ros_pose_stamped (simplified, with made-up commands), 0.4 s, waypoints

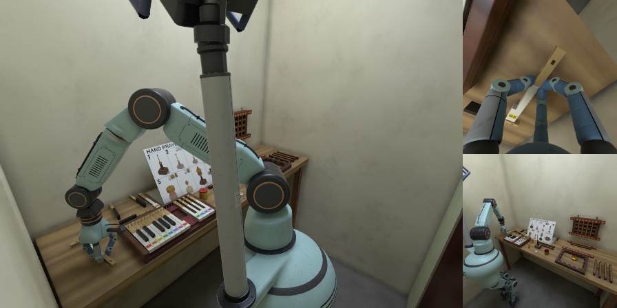R 392 345 38, -1 -1 -100, -15 99 -1, 7, tips 0 -16 146, 5 7 143, -5 7 143. Base. Camera -316 488 649, 61 -70 -37, -75 -66 1
pose: {position: {x: 0.3919, y: 0.3451, z: 0.0380}, orientation: {x: 0.073, y: -0.997, z: 0.003, w: 0.005}}
gripper: {position: 0.0068}
thumb: {thumb_x: 0.0000, thumb_y: -0.0159, thumb_z: 0.1460}
index: {index_x: 0.0051, index_y: 0.0075, index_z: 0.1433}
middle: {middle_x: -0.0054, middle_y: 0.0075, middle_z: 0.1427}
base: {forward: 0.0000, left: 0.0000, turn_left: 0.000}

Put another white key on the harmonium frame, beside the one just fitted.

pose: {position: {x: 0.3954, y: 0.3268, z: 0.0744}, orientation: {x: -0.015, y: -1.000, z: 0.002, w: 0.004}}
gripper: {position: 0.0160}
thumb: {thumb_x: 0.0000, thumb_y: 0.0098, thumb_z: 0.1302}
index: {index_x: -0.0174, index_y: -0.0098, index_z: 0.1234}
middle: {middle_x: 0.0157, middle_y: -0.0097, middle_z: 0.1237}
base: {forward: 0.0001, left: 0.0000, turn_left: 0.000}
